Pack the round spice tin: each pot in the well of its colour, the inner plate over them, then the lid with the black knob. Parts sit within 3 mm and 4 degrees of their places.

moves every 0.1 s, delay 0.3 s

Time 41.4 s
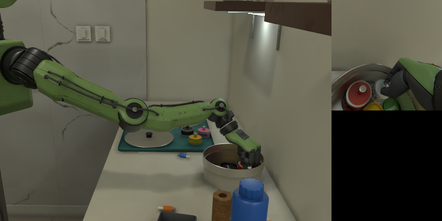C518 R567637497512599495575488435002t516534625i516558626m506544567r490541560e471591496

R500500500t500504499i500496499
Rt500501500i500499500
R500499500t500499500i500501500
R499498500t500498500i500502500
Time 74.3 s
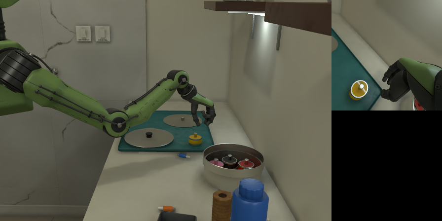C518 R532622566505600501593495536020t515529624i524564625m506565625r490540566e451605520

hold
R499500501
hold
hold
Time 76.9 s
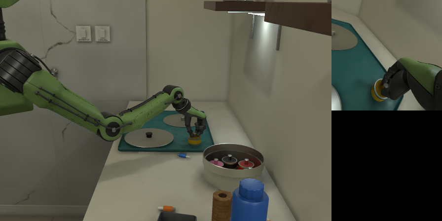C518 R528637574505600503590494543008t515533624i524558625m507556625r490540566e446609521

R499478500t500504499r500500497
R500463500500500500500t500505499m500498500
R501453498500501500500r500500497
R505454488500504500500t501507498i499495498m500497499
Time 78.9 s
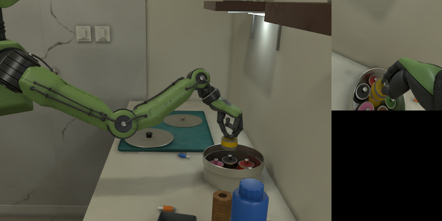C518 R553613509505600499597495475004t515536624i524557625m506553625r490542556e463594491

R499499500
Ri498493497m500498499r500501499
R500507499
R500521499500500499500
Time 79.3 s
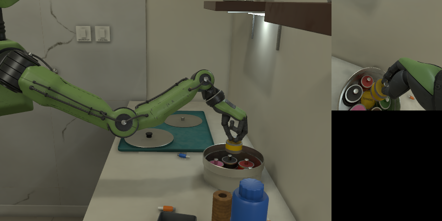C518 R554613506505600499596495472004t515536624i524557625m506553625r490542556e464594489

R500533499
R499537499500500500500
R499536500
R500532501500499500500t500505499i498495499m501499500
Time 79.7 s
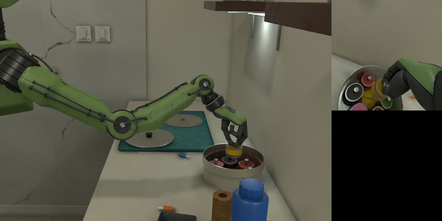C518 R554623505505600498596494472004t515536624i524557625m506553625r490543555e462597488

R500525501r500500501
R500517500500499500500i498494498m500499500
R500509500
hold
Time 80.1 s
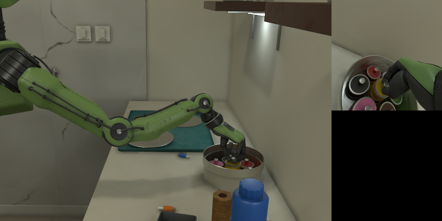C518 R554635505505600499596495473005t515536624i523557625m507554625r490543556e459602488

hold
hold
hold
Rt501505499i500496499
Rt500502500i500499500m500499500
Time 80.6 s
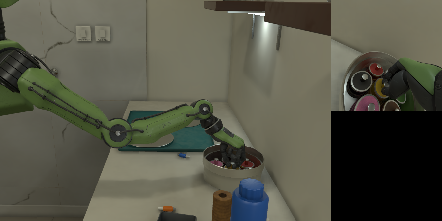C518 R554637505505600499596495473005t514535624i523557625m506553625r490543556e459602488

R500498500t500499500i500501500m500501500
R500495500t500498500i499502500m500502500
R499482500500501500500t500497500i499503500m500504500
R500467501t500496500i500504500m500505500
R507457502500499500500t501494500i500505500m500508500r500498504
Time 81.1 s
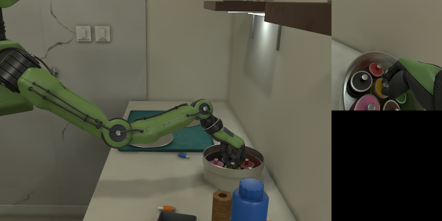C518 R554636505505600499596495473008t514534624i523559626m506554625r490543556e459602488

R514457504500497500500t501497500m500507500r500499505
R524472505500494500500t501499500i500502500r500499505
R528491505500492500500t500501500i501500500r500499505
R518500504500494500500r500499504
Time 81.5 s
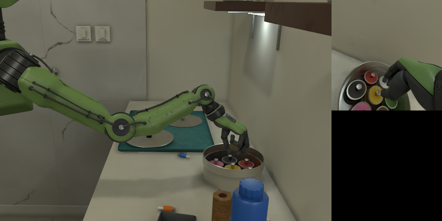C518 R557620506505600499597495475020t515528625i523564626m506563625r490542560e464594490

R506500502r500499503
hold
hold
Rr500500501 B500500501
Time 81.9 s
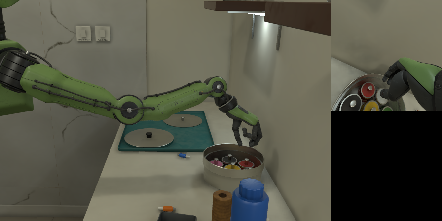C518 R565618507505600499598495482020t515529625i524564626m506564625r490540565e468585495

B500500506
B500500517
B500500531
R500500502 B500500543
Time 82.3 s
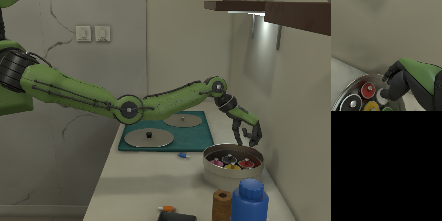C518 R565618510505600499598495483020t515529625i524564626m506564625r490540566e468585495

R499500503 B500500553
R499500502 B500500561
B500500569
B500500574
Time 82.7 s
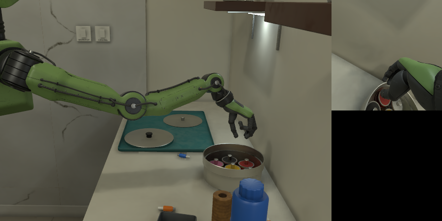C518 R564618540505600500600495497020t515529625i524564626m506564625r490540566e469585510

R499500501500499500500 B500500576
R499500501 B500500577
B500500576
R500499500 B500500573
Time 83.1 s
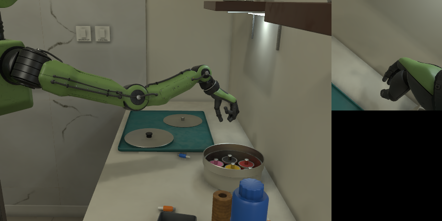C518 R555618581505600501598495517020t515529625i524564626m506564625r490540566e468585536

B500500568
B500500560
R500499499500500500500 B500500552
B500500541
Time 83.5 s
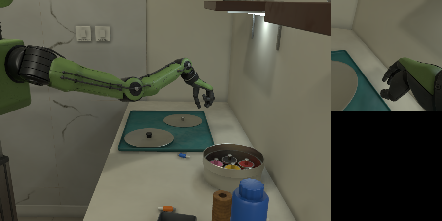C518 R535618624505600502592495538020t515529625i524564626m506564625r490540566e460585561

R501500499 B500500529
B500500516
R502500498
hold
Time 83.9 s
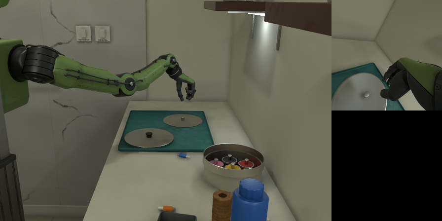C518 R519618648504600502586495550020t515529625i524564626m506564625r490540566e453585575

hold
hold
hold
R500512500500500500500t500494500i500506500m500506500
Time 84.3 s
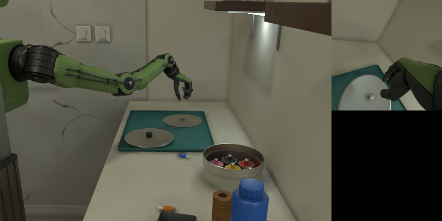C518 R519618648504600502586495550020t515529625i524564626m506564625r490540566e453585576

R500525499
R500535499i500505500m500505500
R500539500
R500539500501499500500
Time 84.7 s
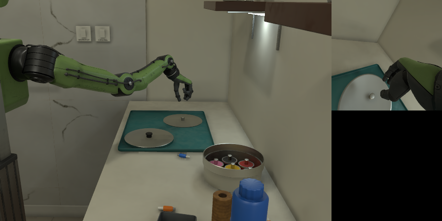C518 R519625648504600502586495550030t515524625i524569626m506570625r490540566e452586576

R500535500500498500500
R500527500500498500500
R500519500500498499500
R500511500
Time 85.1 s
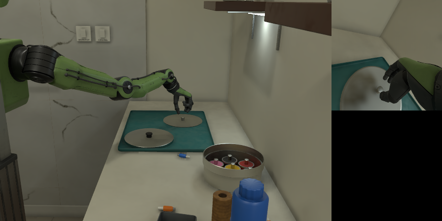C518 R519641648504600502585495552032t515523625i524571626m506571625r490540566e451589576

hold
hold
hold
hold
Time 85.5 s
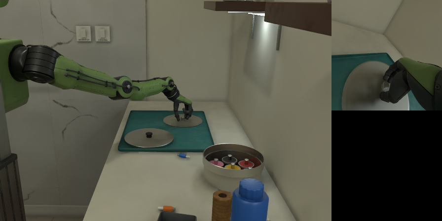C518 R519645648505600503584495553032t515523624i524571626m506571625r490540566e450588576

hold
R500499500500500500500
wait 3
Rt500506500i500494500m500495500
hold
R500500501t500506500i500493500m500495500
Rt500505500i500494500m500495500
Rt500504500i500494500m500495500
R499500500t500505500i500493500m500495500
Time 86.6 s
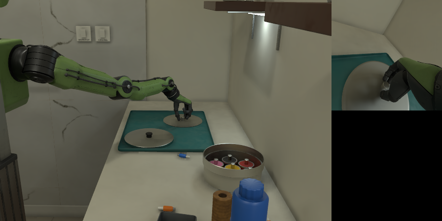C518 R519645648505600503584495553023t515528625i524565626m506566625r490540566e451588576

Rt500501500i499498500m500495500
Rt501505499i499496499m500498499
Rt502513496i498494497m500495497r500500498
Rt502520493i498491496m500493496r500500497
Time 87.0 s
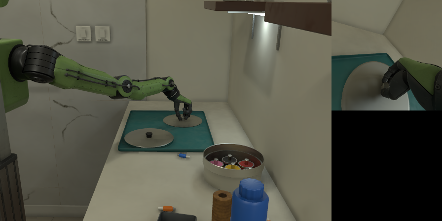C518 R519645648505600503584495553013t515531625i524559626m506561626r490540566e450588576

R500492500500501500500t502520492i498490496m500492496r500500497
R500479500500502500500t502519493m500491496r500500497
R500466499500503500500i498490497m499490496r500500497
R499456498500503500500r500500497
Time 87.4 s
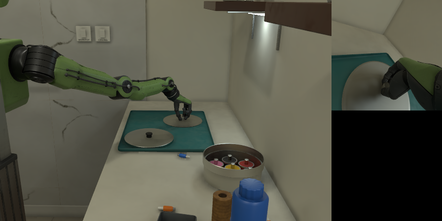C518 R519644648504600503585495553009t515535624i523558625m506560625r490540563e451588576

R497456492500505500500r500500497
R493464484500507500500
R489476475500510500500m500491496r500501497
R486486468500513500500
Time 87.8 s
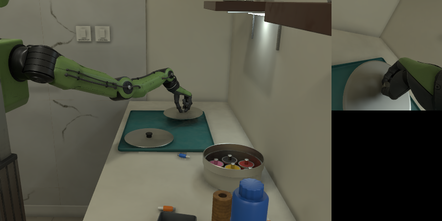C518 R519629647505600503587495549008t515535624i523557626m505559625r490540560e452589574

R482495462500514501500
R481499459500516501500t501518494r500501499
R482501460500515500500
R485501466499513500500
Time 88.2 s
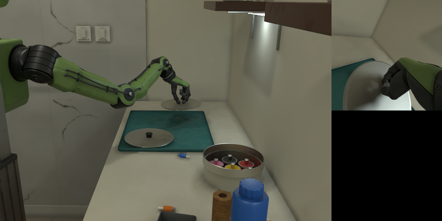C518 R514620636505600502594494535008t515535624i523557626m506559625r490541557e454599563

R490502477499510501500
R495501489
hold
hold
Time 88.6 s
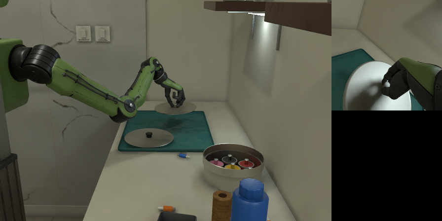C518 R507620620506600501599494514008t514535624i523557625m506559625r490542556e456605552

hold
B500500497
B500500488
B500500475
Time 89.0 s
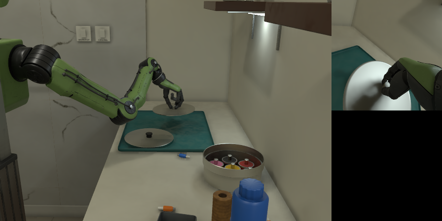C518 R507620619505600501599495512008t514535624i523557625m506559625r490542556e456605552

R501500499 B500500461
B500500450
R501499499 B500500440
R500499499 B500500433
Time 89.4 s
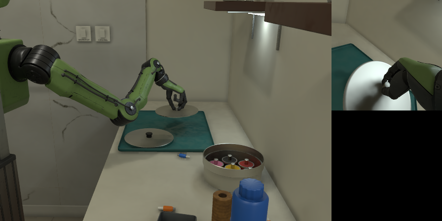C518 R515621605505600500600495504008t514535624i523557625m506559625r490542556e458605545

B500500428
B500500425
B500500424
B500500426
